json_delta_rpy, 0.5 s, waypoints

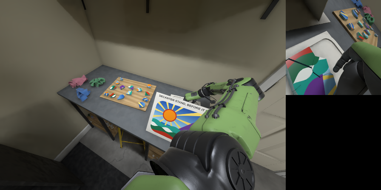R 276 -670 42, 12 -12 -99, 74 67 0, 39, tips 14 10 125, 15 83 125, 7 44 67, -10 41 60. Base. Head -40 45. Camera 124 -72 663, 54 -44 -72, -64 -77 0

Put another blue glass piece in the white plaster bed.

{"arm": {"position": {"x": 0.0, "y": 0.5, "z": 20.1}, "rotation": {"roll": 3.1, "pitch": 1.8, "yaw": 0.8}, "grip": 0.41, "thumb": {"thumb_x": 0.1, "thumb_y": -0.4, "thumb_z": 0.0}, "index": {"index_x": 0.0, "index_y": -0.1, "index_z": 0.0}, "middle": {"middle_x": 0.0, "middle_y": 0.0, "middle_z": 6.0}, "ring": {"ring_x": 0.0, "ring_y": -0.8, "ring_z": 6.1}}, "head": {"pan": 0.2, "tilt": 0.0}}
